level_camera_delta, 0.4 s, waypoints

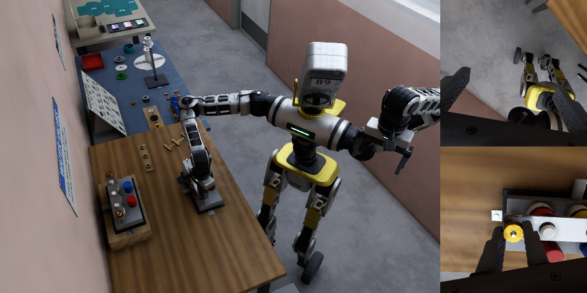R -99 1133 883, 0 100 0, -62 0 79, 24. L 424 717 668, 0 100 0, -80 0 59, 110. Base. Camera 2097, -2 70 72, 100 3 0

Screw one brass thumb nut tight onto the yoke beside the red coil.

R499500500500603500492 L500500500500500500500
